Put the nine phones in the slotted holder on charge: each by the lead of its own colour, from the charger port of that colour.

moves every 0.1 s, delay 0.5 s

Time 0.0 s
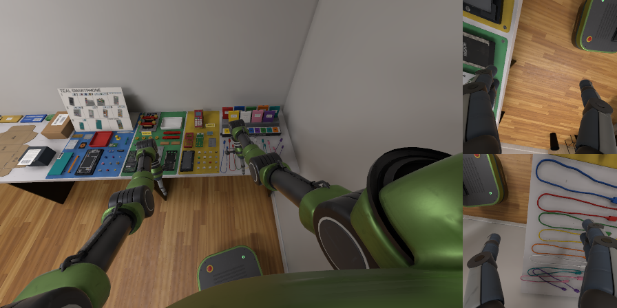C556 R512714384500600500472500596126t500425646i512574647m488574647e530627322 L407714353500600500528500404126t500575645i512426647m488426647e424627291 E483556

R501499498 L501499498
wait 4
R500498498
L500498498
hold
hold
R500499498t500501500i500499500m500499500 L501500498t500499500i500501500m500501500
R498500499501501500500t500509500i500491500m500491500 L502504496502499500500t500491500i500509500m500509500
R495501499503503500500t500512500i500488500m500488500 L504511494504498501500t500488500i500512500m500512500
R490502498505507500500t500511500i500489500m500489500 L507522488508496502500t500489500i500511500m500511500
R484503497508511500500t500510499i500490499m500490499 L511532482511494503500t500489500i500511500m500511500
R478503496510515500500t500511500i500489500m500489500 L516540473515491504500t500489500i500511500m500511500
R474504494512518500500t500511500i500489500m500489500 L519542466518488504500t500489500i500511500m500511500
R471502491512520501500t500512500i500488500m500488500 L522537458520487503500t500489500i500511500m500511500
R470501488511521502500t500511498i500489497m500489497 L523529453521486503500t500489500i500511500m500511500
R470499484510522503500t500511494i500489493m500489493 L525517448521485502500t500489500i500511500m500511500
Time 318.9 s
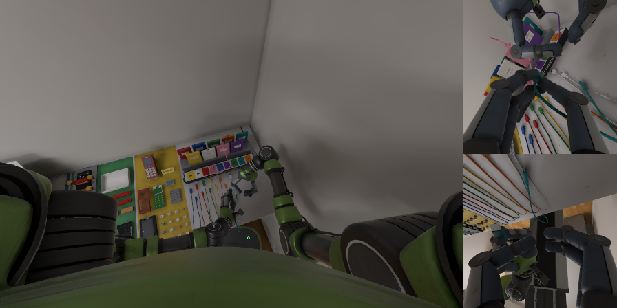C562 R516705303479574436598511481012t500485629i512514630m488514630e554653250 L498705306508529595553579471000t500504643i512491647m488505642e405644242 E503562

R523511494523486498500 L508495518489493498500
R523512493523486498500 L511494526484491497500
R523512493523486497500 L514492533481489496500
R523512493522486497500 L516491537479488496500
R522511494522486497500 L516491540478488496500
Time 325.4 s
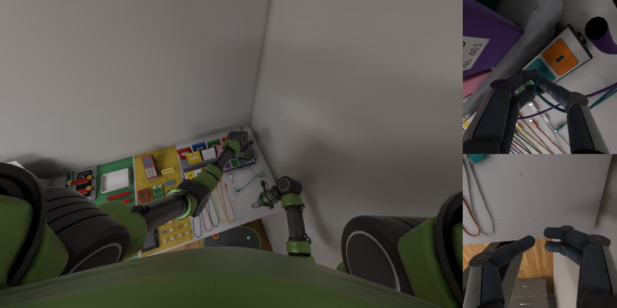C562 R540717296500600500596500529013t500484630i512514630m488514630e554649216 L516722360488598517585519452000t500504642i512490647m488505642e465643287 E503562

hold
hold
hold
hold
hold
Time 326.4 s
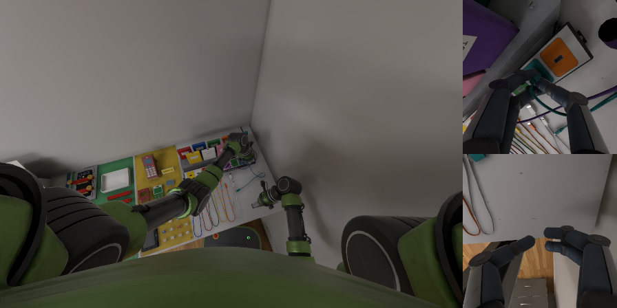C562 R540717296500600500596500529013t500484630i512514630m488514630e554649217 L516723360488598517585519451000t500501640i512488647m488507641e466643288 E503562

L498497500
L498497500
hold
hold
hold
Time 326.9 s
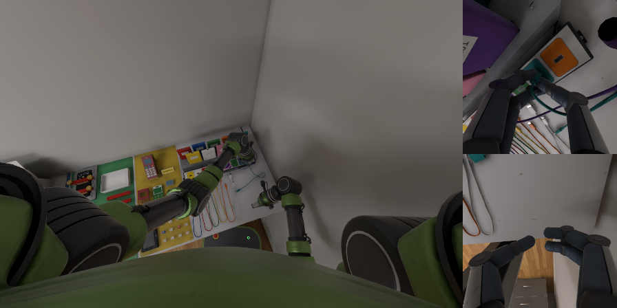C562 R540717296500600500596500529013t500484630i512514630m488514630e553648216 L516723359488598517585519451000t500502641i512488647m488507640e465643287 E503562

L496498501t500485491i500518492m500508495
L495499502t500501500i500501500m500501500
L495498502t500501500i500499500m500499500
Lt500502500i500497500m500498500
L497497501t500502500i500496500m500496500
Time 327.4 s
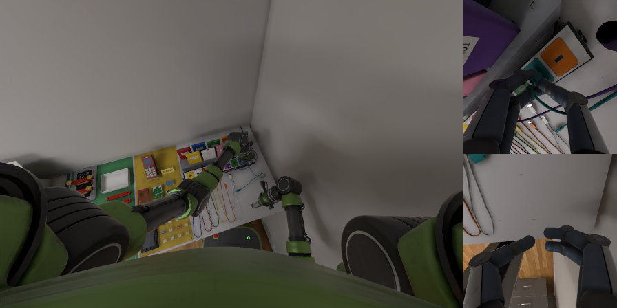C562 R540717295500600500596500529013t500484630i512514630m488514630e553648215 L516723359488598516585519451000t500502641i512488647m488507640e465643286 E503562

L497495501t500498499i500500499m500500499
L498491501t500509501i500493499m500485502
L499486500t500513503m500478505
L500474499502500500500t500515504i500494500m500476506
L500463495503500501500t500511504i500501500m500481506
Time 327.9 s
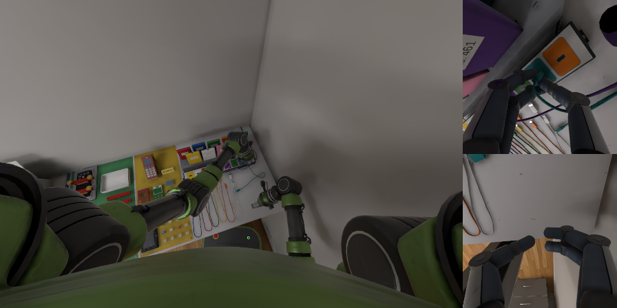C562 R540717296500600500596500529013t500484630i512514630m488514630e553648216 L515722360487598516585519451000t500505642i512486648m488506641e465643287 E503562

L499453488506501501500t500508502i500499500m500488503
L497449479509503501500m500494501
L490453465513508501500
L482460452517512501500t500501500
L474469441520516501500
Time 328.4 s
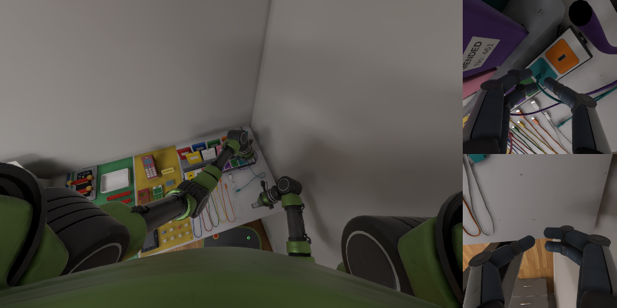C562 R540717295500600500596500529013t500484630i512514630m488514630e554648215 L515716359487598517585520452019t500518645i512480647m488485646e464644284 E503562

L469475434521519500500
L467479430522521500500
L466480429523522500500
L466481429523522500500
L466481430523522500500
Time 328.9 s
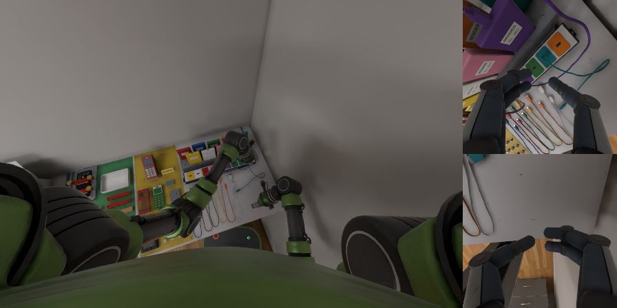C562 R540717295500600500596500529013t500484630i512514630m488514630e553648215 L511699347489593535580529447026t500523646i512479647m488479647e455651265 E503562

L466481430523522500500
L466481431523522500500
L467481433523521500500
L469483438522520499500
L476488454519517499500
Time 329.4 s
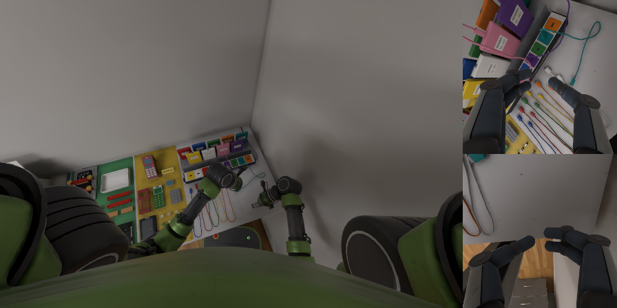C562 R540717296500600500596500529013t500484630i512514630m488514630e554649216 L499691322504578562564546438026t500522646i512479647m488479647e430650233 E503562

L484495472514513499500
L493501490509508499500
L499504501
L502505504502502500500
hold
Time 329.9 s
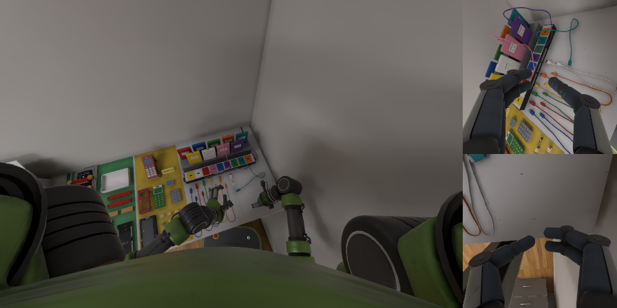C562 R540717296500600500596500529013t500484630i512514630m488514630e554649217 L487684298524557579547564439026t500522646i512479647m488479647e395631217 E503562

hold
hold
hold
hold
hold
